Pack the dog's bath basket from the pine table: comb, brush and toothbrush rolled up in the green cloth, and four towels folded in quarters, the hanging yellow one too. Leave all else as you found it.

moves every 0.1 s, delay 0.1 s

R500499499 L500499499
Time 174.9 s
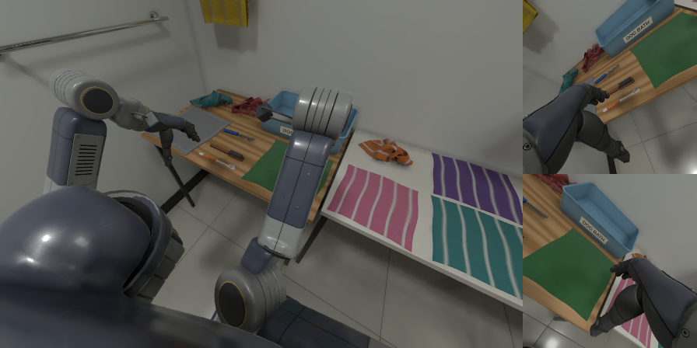C550 R533583333500600500544500590096t515488623i521606624m504606625r487607622l472604602e499584259 L445584347500600500457500410096t515512623i521394624m504394625r487393622l472396602e396588286 E526549

E507490
E525465
R501500498 E546434
L501499498 E562411
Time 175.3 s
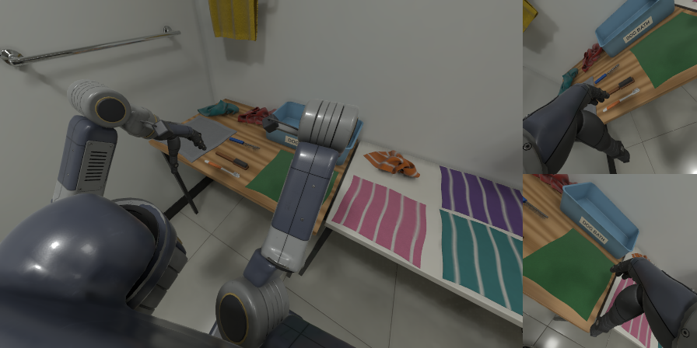C545 R538584331500600500549500587096t515488623i521606624m504606625r487607622l472604602e500586258 L452585349500600500452500413096t515512623i521394624m504394625r487393622l472396602e400590291 E529545

E564408
E550427
hold
hold
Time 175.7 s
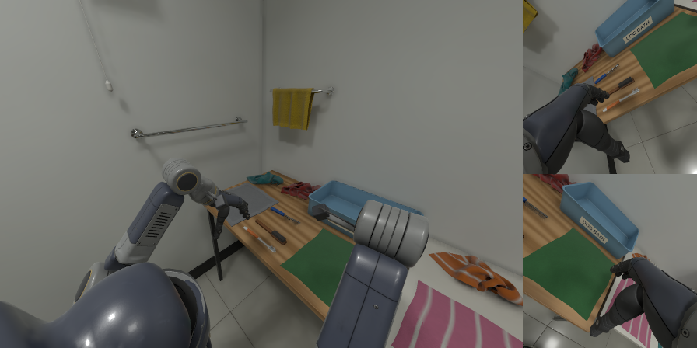C525 R562592315500600500569500573096t515488623i521606624m504606625r487607622l472604602e507594255 L483593354500600500431500427096t515512623i521394624m504394625r487393622l472396602e418598311 E543524

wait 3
R500499499
hold
hold
R500499497 B500501500
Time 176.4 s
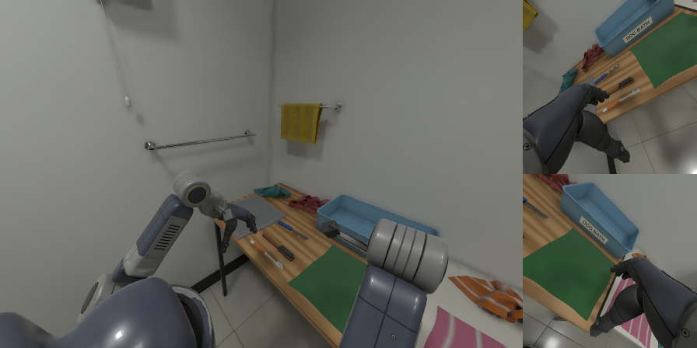C522 R564593313500600499571500571096t515488623i521606624m504606625r487607622l472604602e508595254 L486594354500600500429500429096t515512623i521394624m504394625r487393622l472396602e420599313 E545522

R501500496 B501502499
R501500496 B502503499
R501500496 B502504499
R501499494 B502506499
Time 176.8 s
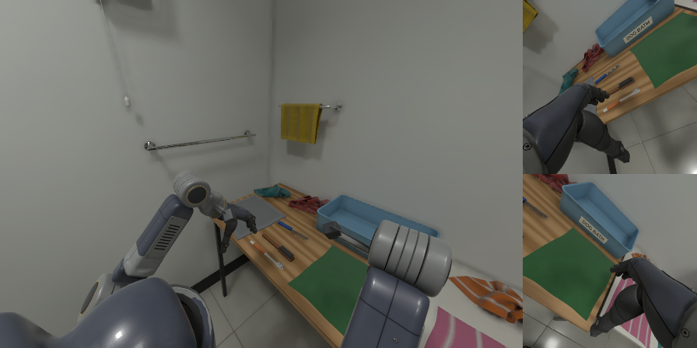C522 R565593312500600500571500571096t515488623i521606624m504606625r487607622l472604602e508595254 L486594354500600500429500429096t515512623i521394624m504394625r487393622l472396602e420599313 E545522

R501499492 B503507499
R501499492500499500500 B504507498
R502500491 B504508498
R504500490 B504509498
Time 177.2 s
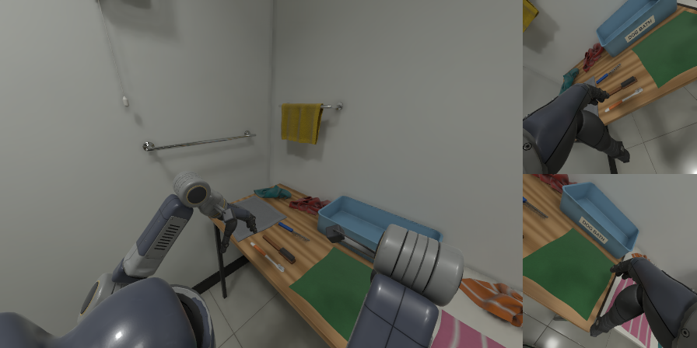C522 R565593310500600500570500571096t515488623i521606624m504606625r487607622l472604602e508596254 L486594354500600500429500429096t515512623i521394624m504394625r487393622l472396602e420599313 E545522

R503499489 B505510498
R502499488500499500500 B505511497
R503500488 B505512497
R503500488 B506512497
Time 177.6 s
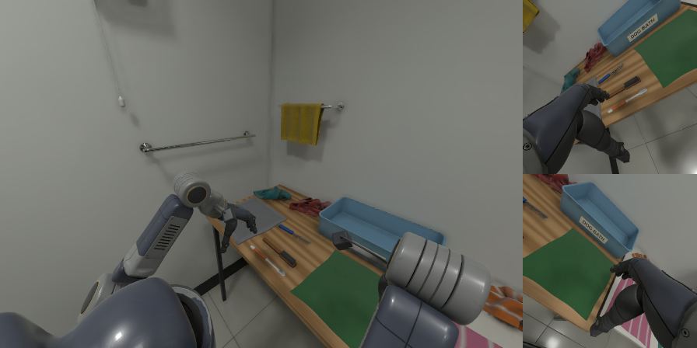C522 R566593306500600500570500572096t515488623i521606624m504606625r487607622l472604602e508597253 L486594354500600500429500429096t515512623i521394624m504394625r487393622l472396602e420599313 E545522

R503499487 B506513497
R504499486500499500500 B506513497
R504499485 B506514496
R504499485 B507514496
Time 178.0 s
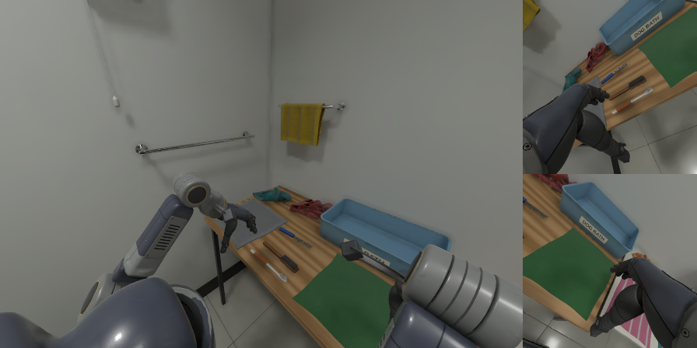C522 R568593300500600500569500572096t515488623i521606624m504606625r487607622l472604602e508598252 L486594354500600500429500429096t515512623i521394624m504394625r487393622l472396602e420599313 E545522

R504500485 B507515496
R504500485500499500500e498500499 B507515497
R504500485e498499499 B507515497
R504499485500499500500e499500500 B507515496
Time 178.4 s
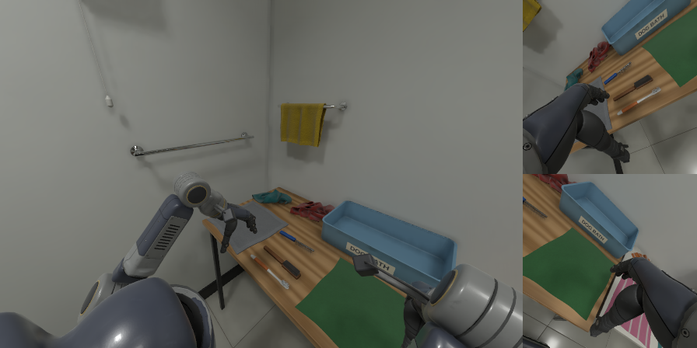C522 R570593294500600500568500573096t515488623i521606624m504606625r487607622l472604602e507598252 L486594354500600500429500429096t515512623i521394624m504394625r487393622l472396602e420599313 E545522

R505499485 B507516496
R505500485500499500500 B507516496
R504500485 B507515497
R504499485 B507514497
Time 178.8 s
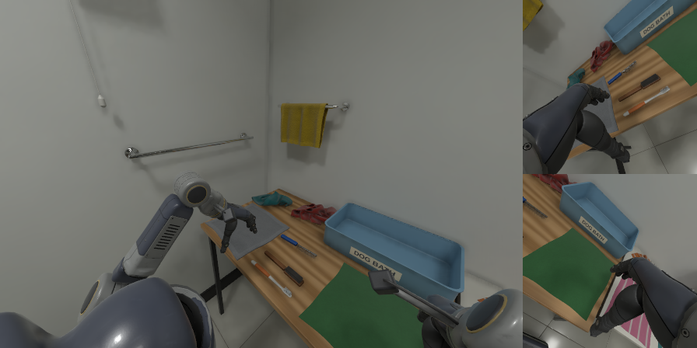C522 R572593288500600500567500574096t515488623i521606624m504606625r487607622l472604602e508598252 L486594354500600500429500429096t515512623i521394624m504394625r487393622l472396602e420599313 E545522

R505499485500499500500 B507514496
R505500485 B507514496
R504500486 B506514497
R503499487 B506513497
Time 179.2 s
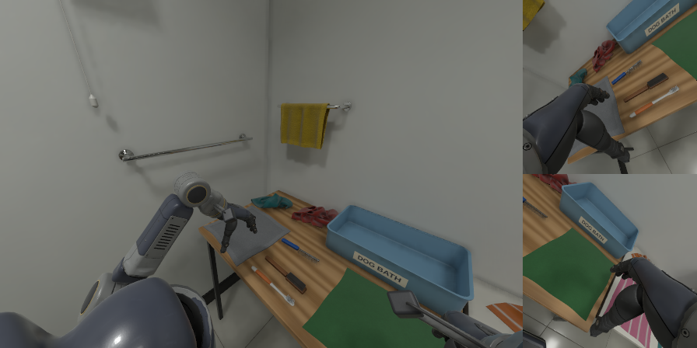C522 R574593282500600500566500575096t515488623i521606624m504606625r487607622l472604602e509598253 L486594354500600500429500429096t515512623i521394624m504394625r487393622l472396602e420599313 E545522

R503499487500499500500 B506513497
R504500488 B506512497
R504500489 B505511497
R503499489 B505510497
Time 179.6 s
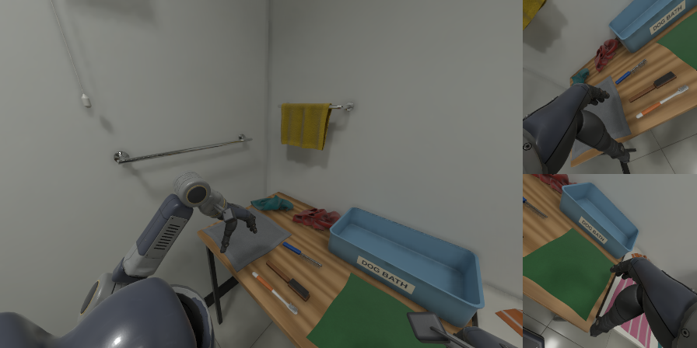C522 R575593277500600500566500575096t515488623i521606624m504606625r487607622l472604602e510598254 L486594354500600500429500429096t515512623i521394624m504394625r487393622l472396602e420599313 E545522

R503499489500499500500 B504510498
R503500491 B504509498
R502500492e499497501 B503508498
R502500493 B503506499
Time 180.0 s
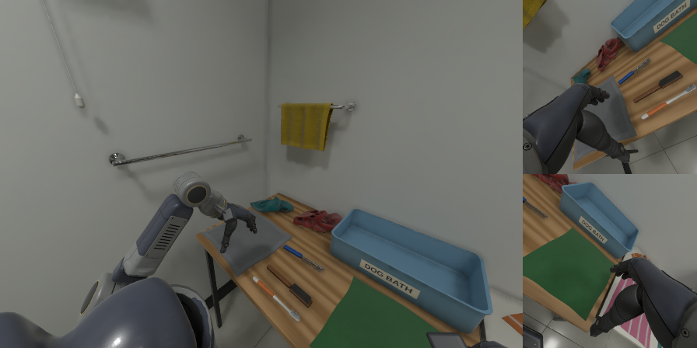C522 R576593273500600500565500576096t515488623i521606624m504606625r487607622l472604602e511597255 L486594354500600500429500429096t515512623i521394624m504394625r487393622l472396602e420599313 E545522

R502499494 B503505499
R502499494 B502505499
R502500495 B502504499
hold
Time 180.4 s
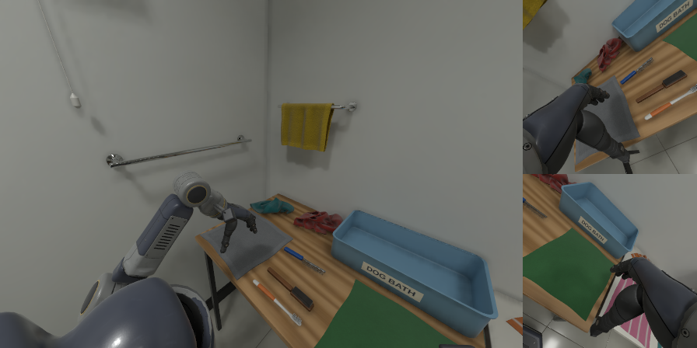C522 R577593271500600500565500576096t515488623i521606624m504606625r487607622l472604602e511596256 L486594354500600500429500429096t515512623i521394624m504394625r487393622l472396602e420599313 E545522

B501501500
hold
hold
hold
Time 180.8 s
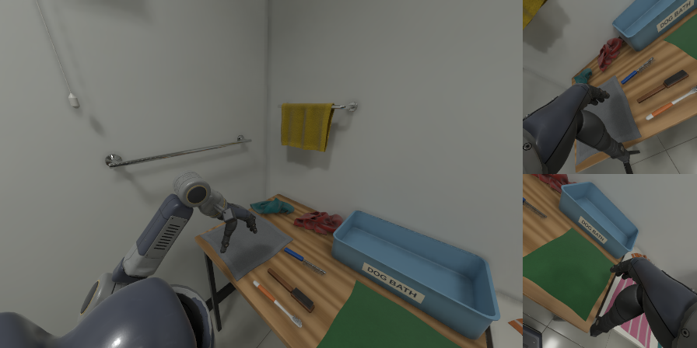C522 R577593271500600500565500576096t515488623i521606624m504606625r487607622l472604602e511596256 L486594354500600500429500429096t515512623i521394624m504394625r487393622l472396602e420599313 E545522

hold
Re499501498 L500500499e500500498
R500501499e498501495 Le501500496
Re497500492 Le501499493
R500500498e497500490 L500500498e502498491
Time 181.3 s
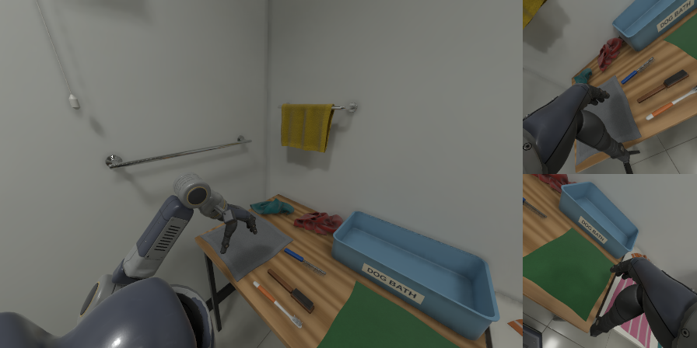C522 R577595271500600500565500576096t515488623i521606624m504606625r487607622l472604602e511597255 L486595354500600500429500429096t515512623i521394624m504394625r487393622l472396602e420600312 E545522

Re497499489 Le502498490
Re497499487 Le503498489
Re497499485 Le503497488
R500500499e497498484 Le504496487
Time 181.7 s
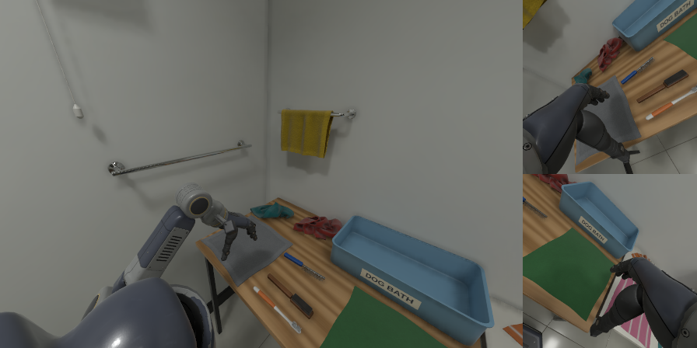C522 R577602271500600500565500576096t515488623i521606624m504606625r487607622l472604602e510604250 L486602354500600500429500429096t515512623i521394624m504394625r487393622l472396602e421606308 E545522

Re497498483 Le504496487
Re497498483 Le504496487
Re498497484 L500499499e504496488
R500499499e499497487 Le504496490
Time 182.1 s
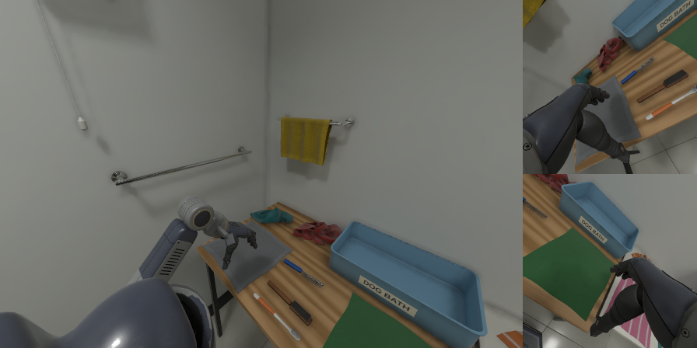C522 R577610271500600500565500576096t515488623i521606624m504606625r487607622l472604602e509611243 L486611354500600500430500429096t515512623i521394624m504394625r487393622l472396602e423613303 E545522

Re499498489 Le503497492
L500498498
R500499498e500499496 Le501498498
hold
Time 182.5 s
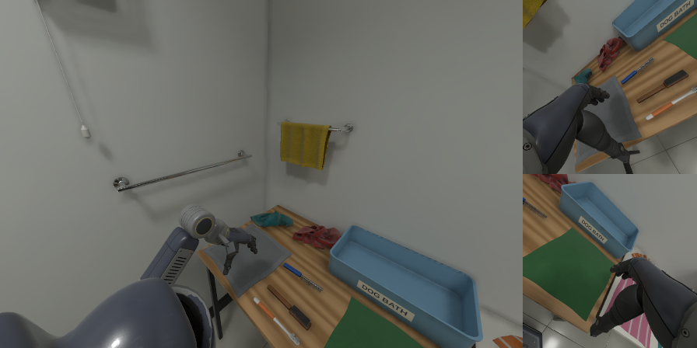C522 R577615271500600500565500576096t515488623i521606624m504606625r487607622l472604602e508615239 L486616354500600500429500429096t515512623i521394624m504394625r487393622l472396602e424616299 E545522

hold
hold
hold
E492507
L500499499 E468528
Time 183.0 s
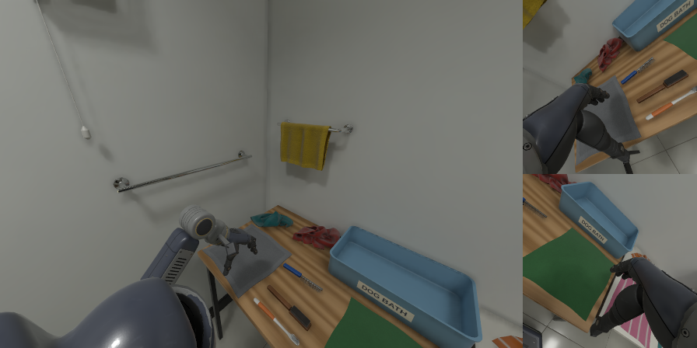C522 R577616271500600500565500576096t515488623i521606624m504606625r487607622l472604602e508616238 L486617354500600500429500429096t515512623i521394624m504394625r487393622l472396602e424617299 E545522

E436555
E407580
E393592
E399587
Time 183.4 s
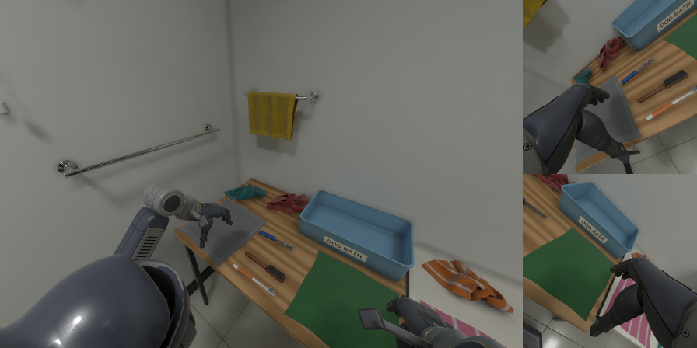C533 R566611287500600500547500588096t515488623i521606624m504606625r487607622l472604602e505612241 L458612349500600500447500415096t515512623i521394624m504394625r487393622l472396602e410612281 E532533

E424565
hold
hold
hold
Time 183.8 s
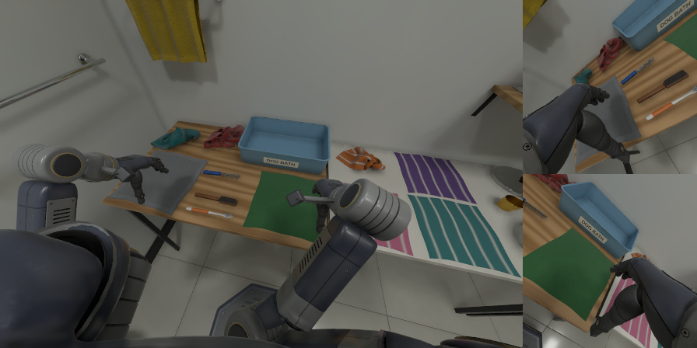C551 R540605310500600500512500599096t515488623i521606624m504606625r487607622l472604602e500605245 L418606329500600500481500402096t515512623i521394624m504394625r487393622l472396602e397606248 E511551

hold
hold
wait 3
Li501500500r500507501l500501501
Li502500500m501500500r500533498l502518507
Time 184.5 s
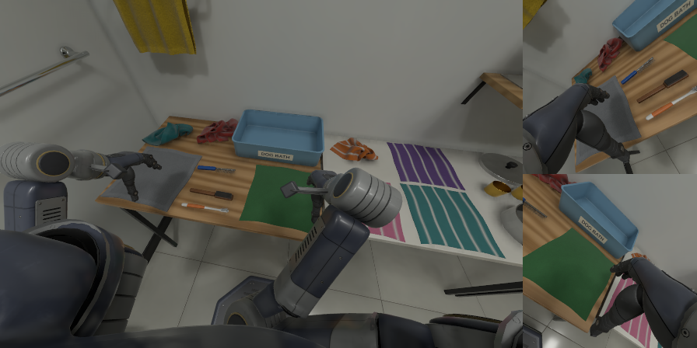C552 R538604311500600500510500600096t515488623i521606624m504606625r487607622l472604602e500605245 L416605327500600500483500402096t515512623i521394624m504394625r487393622l472396602e397605246 E510552

Lm502500500r502561474l505549500
Li502500500r502554453l507562474
Lr504529453l505542454
Ll503513461
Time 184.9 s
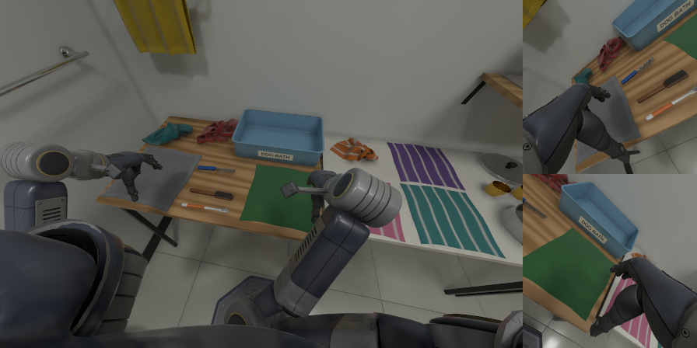C552 R538604311500600500510500600096t515488623i521606624m504606625r487607622l472604602e500605245 L416605327500600500483500402096t515512623i524395624m506394625r490458586l477457591e397605246 E510552

Ll501500483
Lr500500494l501500494
L504500505t500498500i500504501m500501500l500500496
L513503518500499500500t500488503i499509503m500506501l500500497
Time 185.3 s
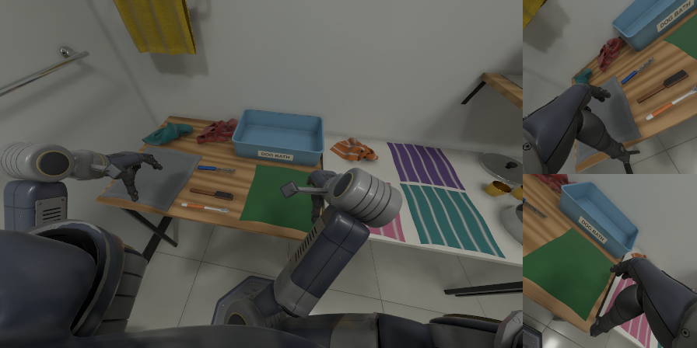C552 R538604311500600500510500600096t515488623i521606624m504606625r487607622l472604602e500605245 L416605328500600500483500401096t515512623i524395624m506394625r490460568l479461561e397605246 E510552

L519506528500498500500t500495501i500506501m500505500
L521508531500498500500t500496501m500504500
L521510530501498500500t500497500i500501499m500504500
L521512530501498500500t500496500i500502499m500504500e502499524
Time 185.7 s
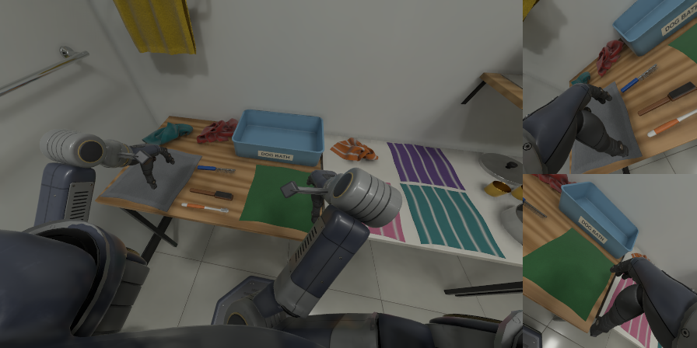C552 R538604311500600500510500600096t515488623i521606624m504606625r487607622l472604602e500605245 L423608340500600499485499401089t515505625i524402626m506399626r490460566l479461559e396604256 E510552

L521513529501498500500t500491500i500503500m500511500
L521514529501498501500t500498500i500504500m500504500
L521516530t500492500i500511500m500509500
L520518530500499500500t500498500m500505500
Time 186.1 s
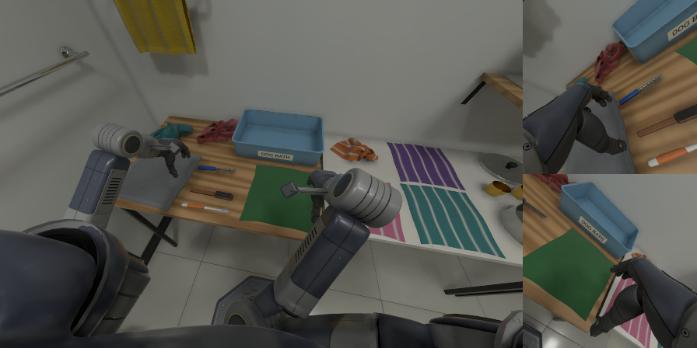C552 R538604311500600500510500600096t515488623i521606624m504606625r487607622l472604602e500605245 L432615353500600500488500401076t515498625i524407626m506408626r490460566l479461559e397604267 E510552

L520521529t500491500i500510500m500511500
L520523529t500492500i500504500m501505500e509501519
L520526529t500492500i500505500m501505500
L519528529t500492500i500505500m500505500
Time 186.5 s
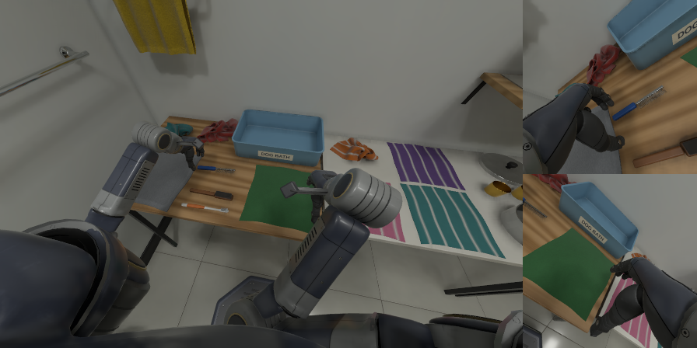C552 R538604311500600500510500600096t515488623i521606624m504606625r487607622l472604602e500605245 L441625367500600499489499401056t515489625i524418626m506417626r490460566l479461559e401604278 E510552

L516524523t500498500i500505500m500506500
L508512511t500497500
Lt500496499i500503500m500503499
Lt500489498i500506499m500505498r500499498l500500498
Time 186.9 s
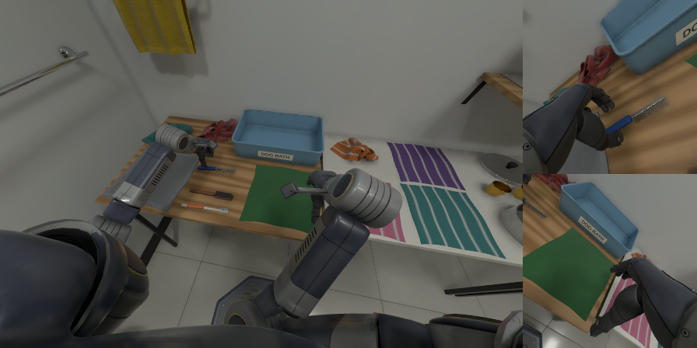C552 R538604311500600500510500600096t515488623i521606624m504606625r487607622l472604602e500605244 L446633375500600499489499401046t515484625i524423626m506423626r490460566l479461559e406605284 E510552

Lt500500499i500501500m500501500r500499500l501500500
Lt500503500i500498500r500500501l500500501
L501499499m500498501r500500501
L501498499
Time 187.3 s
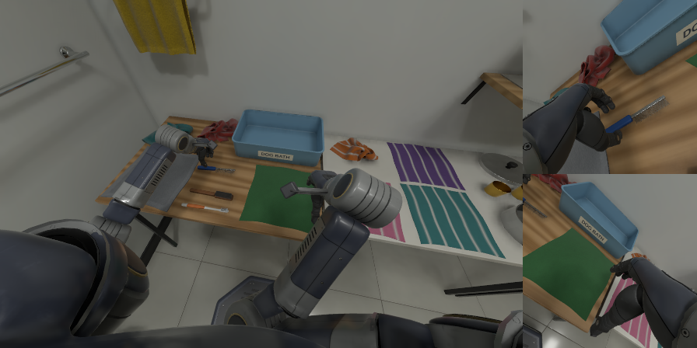C552 R538604311500600500510500600096t515488623i521606624m504606625r487607622l472604602e500605245 L446633375500600500489500401042t515482624i524424625m506425625r490460566l479461560e406606284 E510552

L501498498
hold
L501499499
hold
L501500500t500498500i500502500m500502500
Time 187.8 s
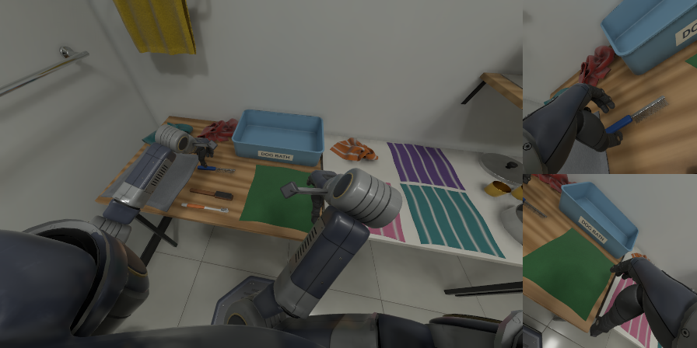C552 R538604311500600500510500600096t515488623i521606624m504606625r487607622l472604602e500605245 L446633375500600500489500401044t515483624i524424625m506424625r490460566l478461560e406606284 E510552

L502509502t500495500l501500499
L503519505t500497500i500502500m500503500l501500500
L503522506500499500500t500495499i500503499m500503499
L502520504t501488498i500507499m500506498r500500497l500500498e504504499
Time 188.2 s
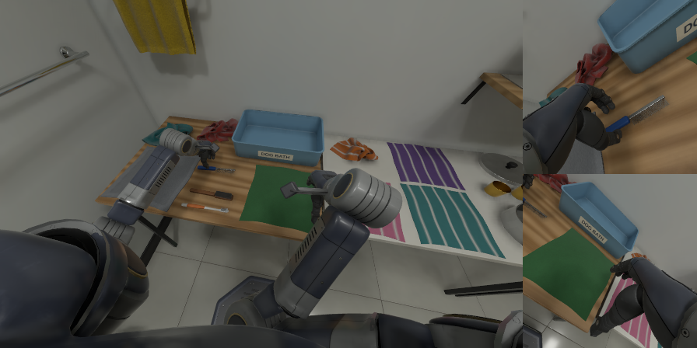C552 R538604311500600500510500600096t515488623i521606624m504606625r487607622l472604602e500605245 L447639377500600499489499401038t515479624i524426625m506427625r490460566l479461560e408607284 E510552

L502517501501499500500t500500501i500501500m500501500r500501500l499500500e502504497
L501514500t500496500i500502500m500503500r500500499l500500499
L501512499t499505501i500499501m500498501r500500502l500500501
L500511499
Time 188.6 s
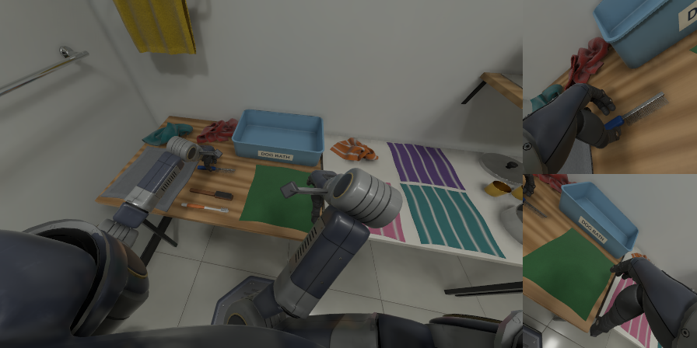C552 R538604311500600500510500600096t515488623i521606624m504606625r487607622l472604602e500605245 L447646378500600500490500400029t515474624i524429625m506430625r490460565l478461559e409609283 E510552

L500506499r500500501
hold
Lt500501500
L501499499
Lt500496500i500504500m500503500
Lt500495500i500506500m500505500
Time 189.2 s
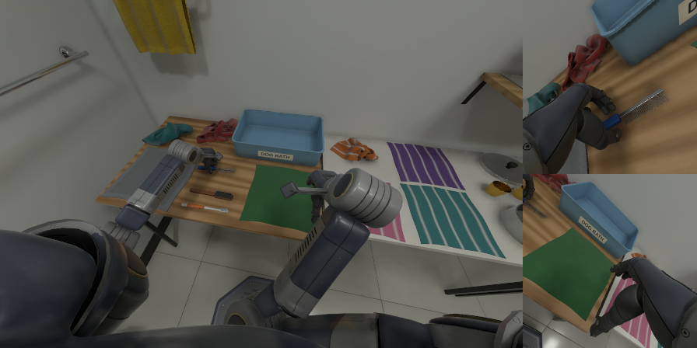C552 R538604311500600500510500600096t515488623i521606624m504606625r487607622l472604602e500605245 L447649378500600500490500401034t515477624i524429626m506428625r490460566l478461559e410610282 E510552

Li500506500
Lt500496500i500506500m500505500
Lt500496500i500506500m500505500
Lt500496500i500506500m500505500
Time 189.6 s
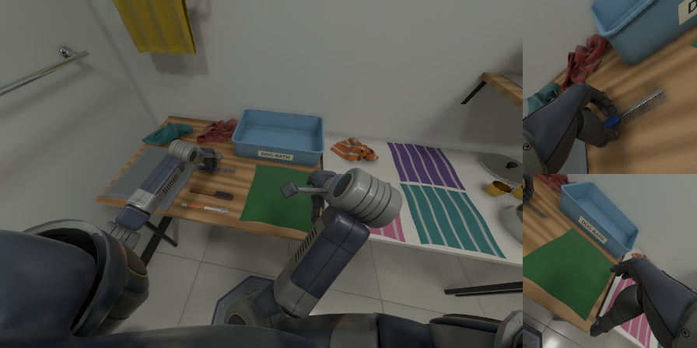C552 R538604311500600500510500600096t515488623i521606624m504606625r487607622l472604602e500605245 L447649378500600500490500400022t515472624i524436626m506434625r490460566l478461559e410610282 E510552

Lt500496500i500506499m500505500
Lt500501500i500501499m500505500
Lm500505500
Lt501493498i499504499m500501499
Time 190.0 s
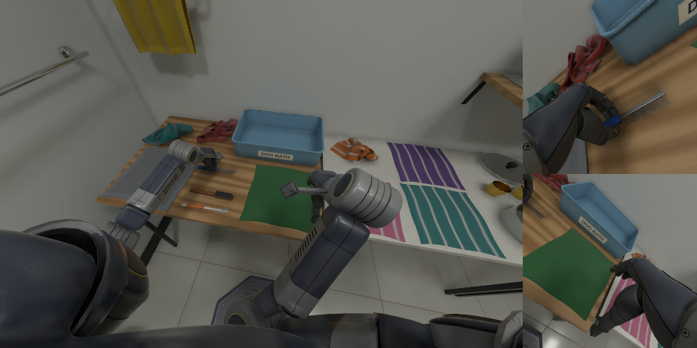C552 R538604311500600500510500600096t515488623i521606624m504606625r487607622l472604602e500605245 L447649378500600500490500400016t515471625i524440626m506439626r490460566l478461559e410610282 E510552

Lt501485496i499507498m500503498r500500497l501500498
Lt502479494i498510498m499505497
Lt502482495i498510497m499507497r500500497l501499497
Lr500500497
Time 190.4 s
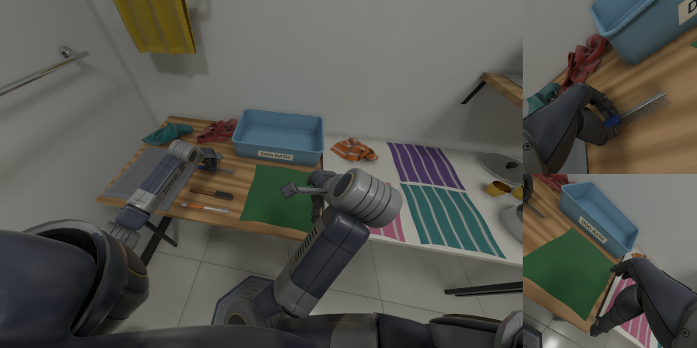C552 R538604311500600500510500600096t515488623i521606624m504606625r487607622l472604602e500605245 L447649378500600500490500401013t515469624i524441625m506440625r490460564l479461558e410610282 E510552

Lr500500497l501500498
Lr500500497l500500498
hold
Lr500499497l500500498
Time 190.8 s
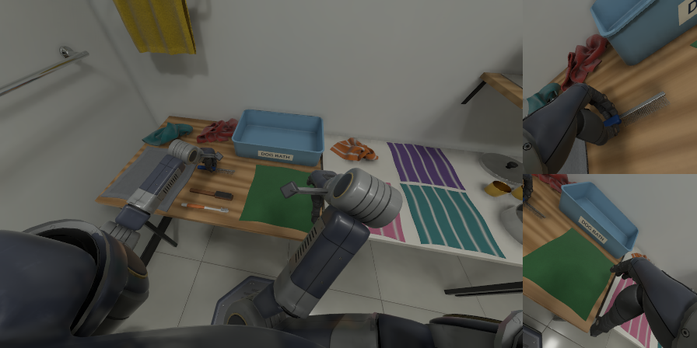C552 R538604311500600500510500600096t515488623i521606624m504606625r487607622l472604602e500605245 L447648378500600500490500401013t515469624i523441626m506440625r490460560l479460555e410610282 E510552

L501495499
L501489498r500499498l500499498
L502486498
L502486498r500499498l500499498
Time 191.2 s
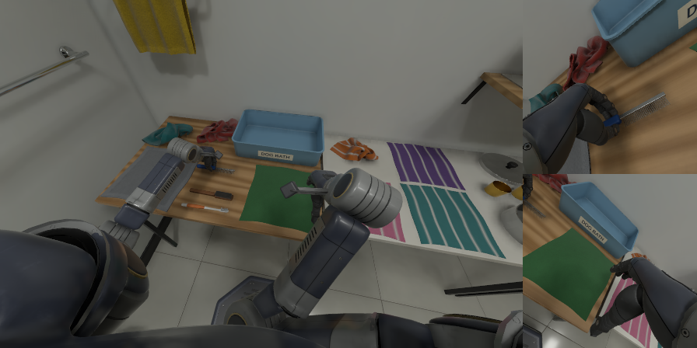C552 R538604311500600500510500600096t515488623i521606624m504606625r487607622l472604602e500605245 L447646377500600500490500401013t515469624i523441626m506440625r490459558l478460553e410610282 E510552

L502486498
L502486498
L501491498r499498499l500499500
hold
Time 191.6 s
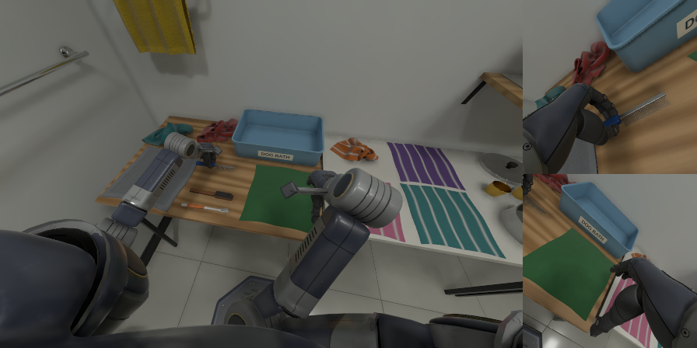C552 R538604311500600500510500600096t515488623i521606624m504606625r487607622l472604602e500605245 L448641377500600500490500400013t515469624i523441626m506440625r490458556l478459551e409608283 E510552

hold
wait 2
R501499500
R502497502502501500500
R504495504503501500500e503501506
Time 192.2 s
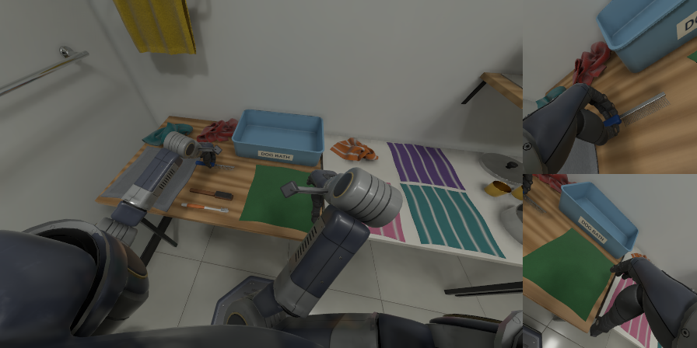C552 R538604311500600500510500599096t515488623i521606624m504606625r487607622l472604602e500604245 L448640377500600500490500400013t515469624i523441626m506440625r490457556l478458551e409608283 E510552

R505493506504501501500e504502510
R507491507504502501500e505502512
R508489509505502501500e506503514
R509487511507502500500e508503515
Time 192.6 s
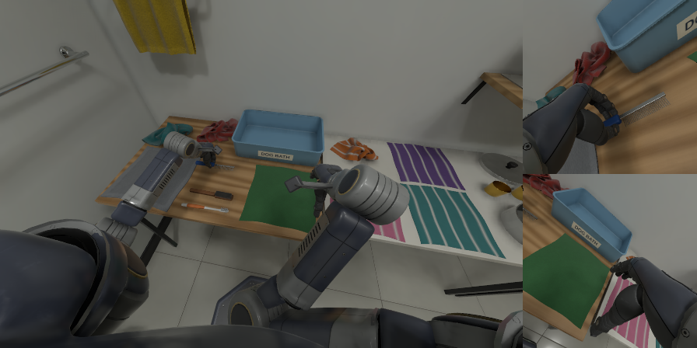C552 R541601315499600506513494599096t515488623i521606624m504606625r487607622l472604602e501605248 L448640377500600500490500400013t515469624i523441626m506440625r490457556l478458551e409608283 E510552

R511485512508503500500e510504517
R513483512508503500500e512504520
R514482513509503500500e514505521
R515481513509503499500e516505521
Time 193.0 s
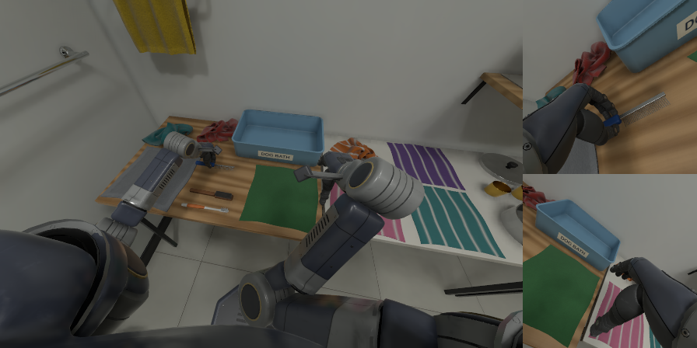C552 R545594321500598517516483597096t515488623i521606624m504606625r487607622l472604602e505607256 L448640377500600500490500400013t515469624i523441626m506440625r490457556l478458551e409608283 E510552

R517479513509503498500e519505522
R518478512510503498500e522506522
R518479511510503498500e524507521
R519479511510502497500e526507521 L501499499
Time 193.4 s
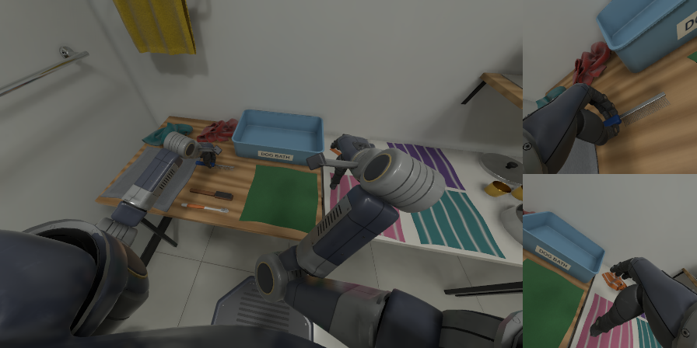C552 R553585328504595531520469593096t515488623i521606624m504606625r487607622l472604602e513609266 L448640377500600500490500400013t515469624i523441626m506440625r490457556l478458551e409608283 E510552

R519479510509502496500e529506520 Lt502484495i499511496
R519480508509502496500e532507518
R519482506508501496500e534507515
R519484505507501495500e536507513
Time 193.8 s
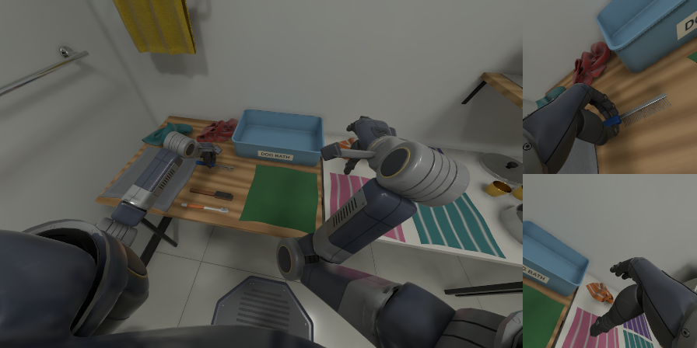C552 R561576333510590543520456587096t515488623i521606624m504606625r487607622l472604602e526611275 L448640377500600500490500401013t514469624i525442626m506440625r490457556l478458551e409608283 E510552

R518487504506501494500e538507510
R517490503504501494500e539507507
R517493503503500494500e539506504
R517497501502500494500e540505499
